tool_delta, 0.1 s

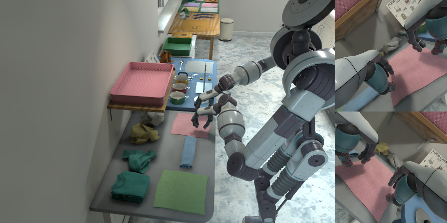R 229 1077 1620, -15 99 3, -99 -14 -3, 28, tips 21 34 153, 30 82 155, 6 82 155. L 202 1081 1458, -14 99 2, 94 14 -31, 28, tips 21 -34 153, 30 -82 155, 6 -82 154. Base. Camera 1892, -1 56 83, 100 1 0

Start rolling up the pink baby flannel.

R503491504502500500503t500498500i500502500m500502500 L499506504498500500504t500503500i500498500m500498500 B500500500
